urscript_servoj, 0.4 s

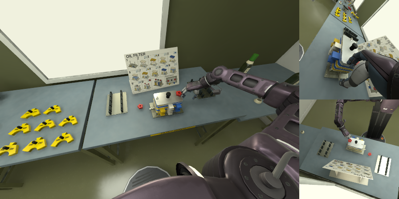R joints 85 86 -98 91 123 -55 -64, 418 -392 144, 1 0 -100, 58 82 1, 43, tips 12 8 105, 19 67 105, 4 61 104, -9 34 55, -18 33 50. Torso joints 734. Base. Head -20 50. Camera 120 -34 601, 60 -22 -77, -34 -94 -1
servoj([1.4748, 1.5049, -1.7190, 1.5945, 2.1502, -0.9537, -1.1224])
rq_move(118)
set_thumb([0.012, 0.008, 0.105])
set_index([0.019, 0.067, 0.105])
set_middle([0.004, 0.061, 0.104])
set_ring([-0.009, 0.034, 0.055])
set_little([-0.018, 0.033, 0.050])
set_torso([0.734])
set_base([0.000, 0.000, 0.0000])
set_head([-0.3509, 0.8730])

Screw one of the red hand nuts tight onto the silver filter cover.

servoj([1.4591, 1.3376, -1.6850, 1.4793, 2.1647, -1.0170, -1.1777])
rq_move(95)
set_index([0.020, 0.069, 0.105])
set_middle([0.006, 0.072, 0.105])
set_little([-0.018, 0.032, 0.050])
set_base([0.000, 0.000, 0.0019])
